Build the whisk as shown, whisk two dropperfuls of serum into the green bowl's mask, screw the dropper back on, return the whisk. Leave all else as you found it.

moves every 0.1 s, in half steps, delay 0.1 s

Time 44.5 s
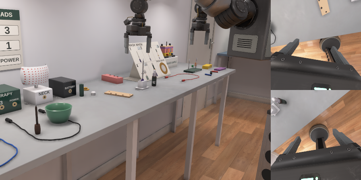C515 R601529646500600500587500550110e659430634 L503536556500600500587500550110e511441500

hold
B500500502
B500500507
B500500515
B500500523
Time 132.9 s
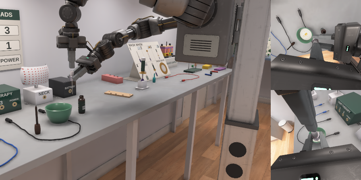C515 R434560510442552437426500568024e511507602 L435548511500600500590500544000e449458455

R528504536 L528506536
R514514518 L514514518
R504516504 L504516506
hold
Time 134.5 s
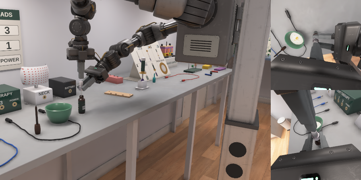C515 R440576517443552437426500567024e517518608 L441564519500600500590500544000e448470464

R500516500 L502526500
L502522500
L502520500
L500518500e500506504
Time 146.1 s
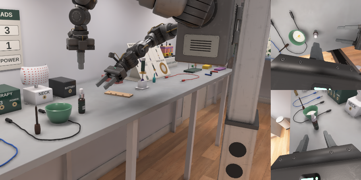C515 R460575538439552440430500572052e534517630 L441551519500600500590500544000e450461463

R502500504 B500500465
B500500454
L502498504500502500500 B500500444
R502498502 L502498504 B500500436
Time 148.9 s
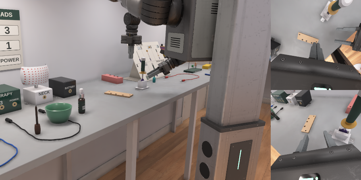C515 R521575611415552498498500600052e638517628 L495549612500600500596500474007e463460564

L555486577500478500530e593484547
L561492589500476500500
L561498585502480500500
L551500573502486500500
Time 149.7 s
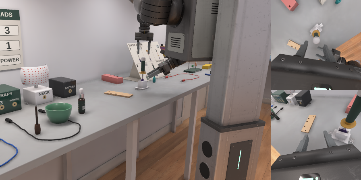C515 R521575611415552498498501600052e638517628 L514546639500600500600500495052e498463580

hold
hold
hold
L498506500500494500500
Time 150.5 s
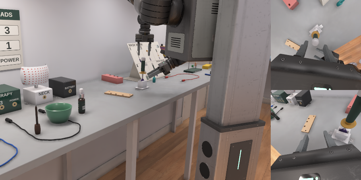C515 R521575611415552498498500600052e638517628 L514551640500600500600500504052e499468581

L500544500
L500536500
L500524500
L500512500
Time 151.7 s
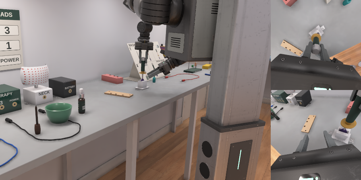C515 R521575611415552498498501600052e638517628 L514560640500600500600500506026e499474582

R510500500500502500500 L500484500
R522500500 L500468500
R538498502500504500500 L500448500
R548498501500506500500 L502434498e506452492
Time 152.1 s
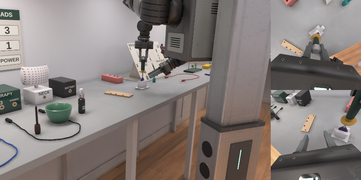C515 R524575611415552499499501600052e642517628 L514557640500600500600500507026e499470581

R544500501500506500500 L502426498
R532500498500504500500 L500426498
R516500498 L500422500e516444486
L498420500e522440486
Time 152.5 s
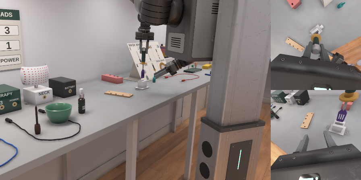C515 R532575611415552502503501600052e649517627 L514541640500600500600500506025e501459579

R498500500 L500432498
L500454498
L500476500
hold
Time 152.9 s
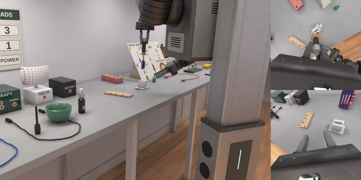C515 R532575611415552502503501600052e649517627 L514530639499600500600501506025e503453577

hold
hold
hold
B500500501
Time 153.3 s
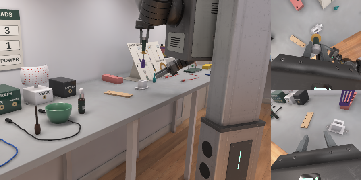C515 R532575611415552502503501600052e649517627 L514529640500600500600500506025e504452577

B500500508
B500500520
L496500498 B500500534
R496500498 B500500545
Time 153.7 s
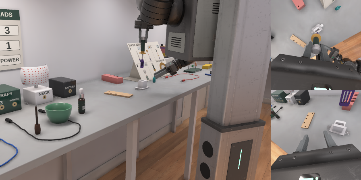C515 R528575610415552499499501600052e642517630 L510529637499600500599501510025e500452573

R494500496 B500500555
L496498498 B500500563
L498498498 B500500570
B500500575
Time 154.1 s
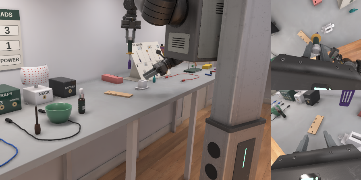C515 R510575598416552485482501598052e617517638 L486529623500600500596500527025e487452557

B500500579
B500500580
B500500579
L502498498 B500500578
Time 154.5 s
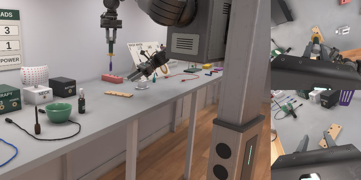C515 R491575582421552468463501593052e592517642 L463529601500600500589500545025e478452539

B500500573
B500500566
B500500559
B500500548
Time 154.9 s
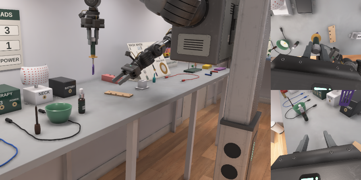C515 R475575560430552452444501583052e561517641 L444529572500600500577500563025e472452515

L502498502 B500500539
L502498504 B500500527
B500500515
R502498504 L504500504
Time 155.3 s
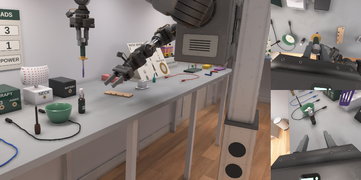C515 R468575546436553444434501575052e543517637 L435529554500600500569500573025e470452501

hold
R502500502
hold
hold
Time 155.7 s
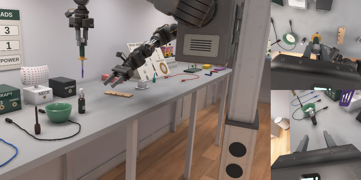C515 R468575546436552443434501575052e543517637 L436529554500600500569501573025e471452502

hold
hold
L508496490500508500500
L516492476500516500500
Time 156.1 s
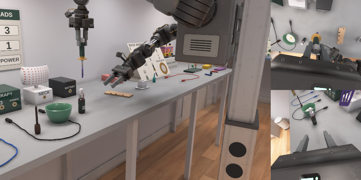C515 R468575546436552443434501575052e543517637 L436529554500600500569501572025e470452500

L525486454500530500500
L535480434500542498500
L545476415500554498500
L549474403500564498500
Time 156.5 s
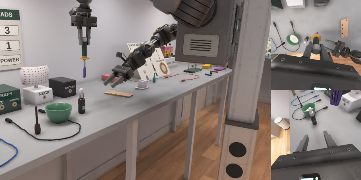C515 R468575546436552443434501575052e543517637 L442526544499600500585501553025e464443483

L541480399500572498500e485454390
L527490402500572498500e491464402
L505504408498572498500e491480414
L483516412498574498500e491492422
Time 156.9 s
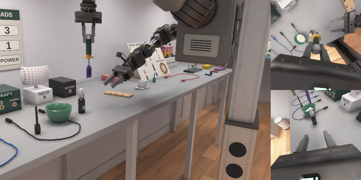C515 R468575546436552443434501575052e543517637 L449523526499600500599501512025e461437466

L461530418498572498500e489504434
L443540425500572500500e485514444
L427548431500572500500e475536452
L419552437500570500500e467554456
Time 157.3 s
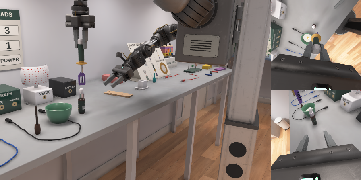C515 R468575546436552443434501575052e543517637 L440530507500600500589500454026e457440450

L425550443500560502500e472554464
L439542455500550502500e482538476
L458528467500536502500e486532484
L472516480500524502500e490526488
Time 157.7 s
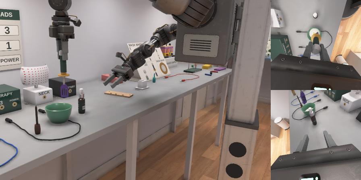C515 R468575546436553443434501575052e543517637 L426539496501600500565500424025e453448444

Le494516494
L496502498500504500500
hold
hold
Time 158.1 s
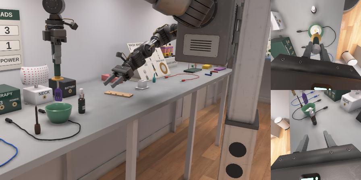C515 R468575546436552443434501575052e543517637 L422541494500600500557500418025e452451443

L502498500
L502504502
L500516506
L498532512
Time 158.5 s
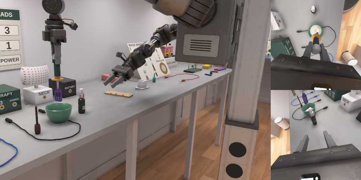C515 R468575546436552443434501575052e543517637 L423542494500600500557500418025e451451443

L496544514502500500500
L498552514
L500552512
L502550512
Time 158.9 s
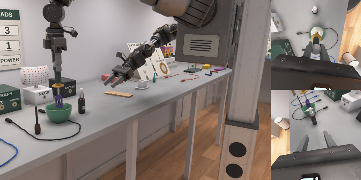C515 R468575546436552443434501575052e543517637 L422550497500600501557501418025e449457445

L502540510
L496530504
L480514494
L472504482e496518488
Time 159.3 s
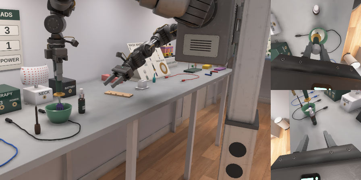C515 R468575546436552443434501575052e543517637 L422559498500600501557501418025e448463448

L480498470
L498498462
L516498464
L532498478
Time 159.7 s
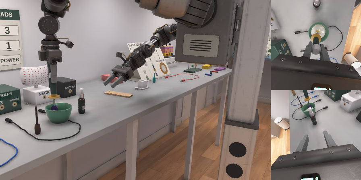C515 R468575546436552443434501575052e543517637 L418560493500600501557501418025e447466444

L538498498
L534498516
L522500532
L504500538
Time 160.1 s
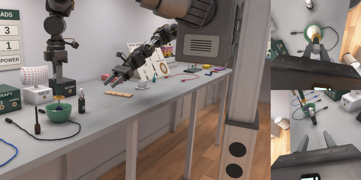C515 R468575546436552443434501575052e543517637 L425560491500600501557501418025e447465439

L484500534
L470498522
L464500502
L468500484
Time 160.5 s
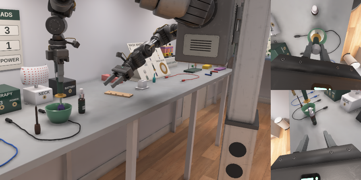C515 R468575546436552443434501575052e543517637 L423560498500600501557501418025e447466447

L480500468
L496498462
L516498466
L530498478e504490468
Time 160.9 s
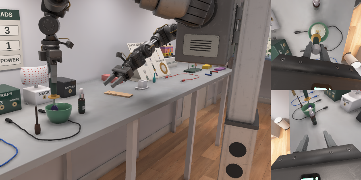C515 R468575546436552443434501575052e543517637 L418560493500600501557501418025e447466443

L538498498e504488482
L534498516
L522500532
L504500538
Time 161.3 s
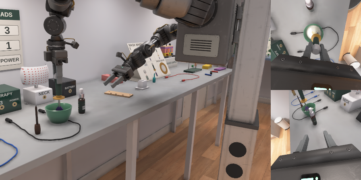C515 R468575546436552443434501575052e543517637 L425560491500600501557501418025e447465440

L484500534
L470498522
L464498502
L468500482
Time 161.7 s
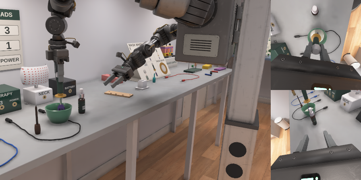C515 R468575546436552443434501575052e543517637 L422560498500600501557501418025e447466447

L480500468
L496500462
L516498466
L532498478
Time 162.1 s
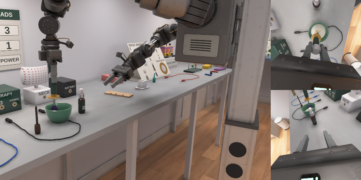C515 R468575546436552443434501575052e543517637 L418560493500600501557501418025e447466443

L538498498
L534498516
L520498532
L504500538
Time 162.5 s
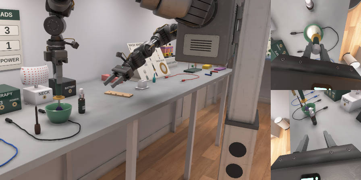C515 R468575546436552443434501575052e543517637 L425560491500600501557501418025e447466439

L484500536e499500540
L470500522e500498532
L464498502e500498516
L468498482
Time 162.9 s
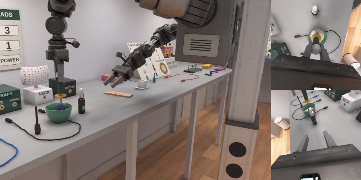C515 R468575546436552443434501575052e543517637 L422560498500600501556501417025e447466447

L480498468
L498500462
L516500466
L530500478
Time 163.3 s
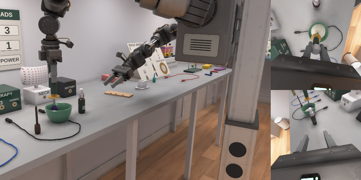C515 R468575546436552443434501575052e543517637 L418560492500600501557501418025e447466441

L538498498
L534498516
L522498532
L504500538
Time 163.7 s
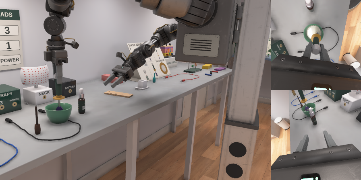C515 R468575546436552443434501575052e543517637 L425560491500600501557501418025e447465439

L484500534
L476500524
L484498510
hold
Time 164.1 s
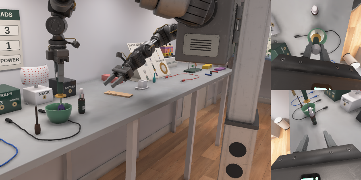C515 R468575546436552443434501575052e543517637 L423560498500600501557501418025e447466447

hold
hold
hold
L484500494
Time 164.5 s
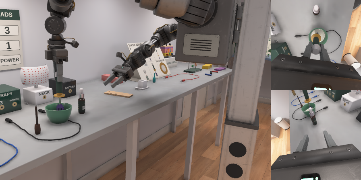C515 R468575546436552443434501575052e543517637 L422560498500600501557501418025e447466447

L472500484
L476500472
L490500462
L510498464e504490464
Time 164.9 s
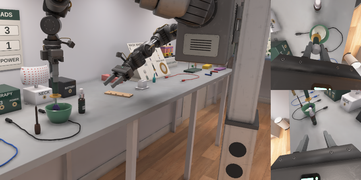C515 R468575546436552443434501575052e543517637 L418560496500600501557501418025e447466446

L528498474e506486464
L538498492
L538498510
L526500530
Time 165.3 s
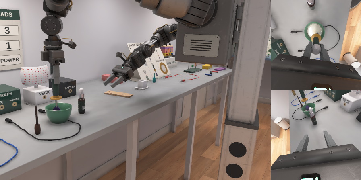C515 R468575546436552443434501575052e543517637 L422560490500600501557501418025e447465439

L510500538
L490500536
L472498526
L464500508
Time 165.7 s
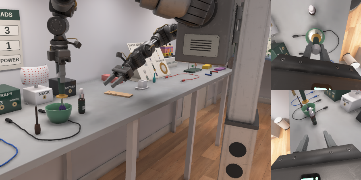C515 R468575546436552443434501575052e543517637 L425560497500600501556501417025e447465445

L464500488
L476500472
L492498462
L512498464
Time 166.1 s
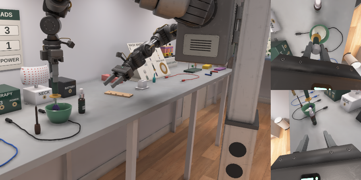C515 R468575546436552443434501575052e543517637 L418560496500600501557501418025e447466446

L528498474
L536498492
L536498510
L526500528
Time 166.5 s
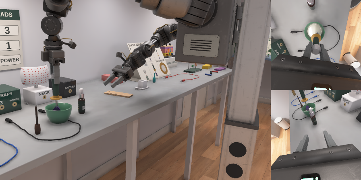C515 R468575546436552443434501575052e543517637 L422560490500600501557501418025e447466439

L510500538
L490500536e499498540
L474498528e500496536
L464498508
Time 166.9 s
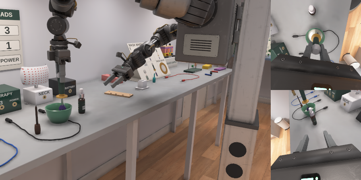C515 R468575546436552443434501575052e543517637 L425560497500600501557501417025e447465444

L464500488
L476500472
L490500462
L510498464
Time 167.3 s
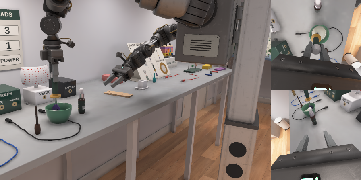C515 R468575546436552443434501575052e543517637 L418560495500600501557501418025e447466444

L528498474
L538498492
L538498510
L526498528
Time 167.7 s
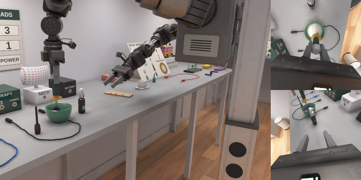C515 R468575546436552443434501575052e543517637 L422560490500600501557501418025e447465439

L510500538
L488500536
L472500528
L466500508
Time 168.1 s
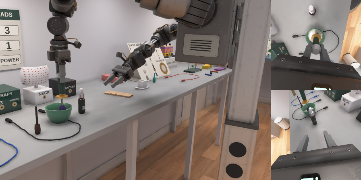C515 R468575546436552443434501575052e543517637 L424560498500600501557501418025e447466446

L466500488
L476498470e502492484
L490498462
L510498464
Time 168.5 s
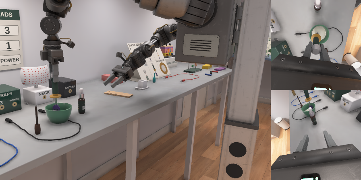C515 R468575546436552443434501575052e543517637 L418560496500600501557501418025e447466446

L528498474
L536498492
L536498510
L526500528
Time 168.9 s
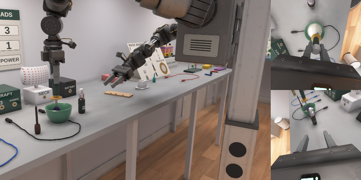C515 R468575546436552443434501575052e543517637 L423560490500600501557501418025e447465439

L512500538
L490500536
L472498526
L464498508
